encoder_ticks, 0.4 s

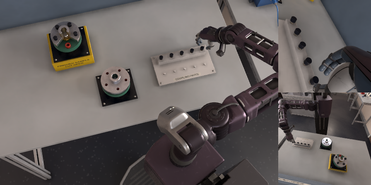R joints 76 105 -95 109 96 -35 -14, 361 -447 931, 0 0 -100, 98 22 0, 25, tips 13 21 104, 20 58 105, 5 58 105, -8 34 55, -17 33 50. Torso joints 671. Base. Camera -19 200 2195, 28 -23 -93, -62 -78 0
2914,3240,971,3286,3139,1647,1893,25,13,21,104,20,58,105,5,58,105,-8,34,55,-17,33,50,671,0,0,2048

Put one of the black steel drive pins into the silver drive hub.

2914,3234,971,3280,3140,1648,1892,25,13,20,104,20,58,105,5,58,105,-9,34,56,-17,33,50,671,0,0,2048
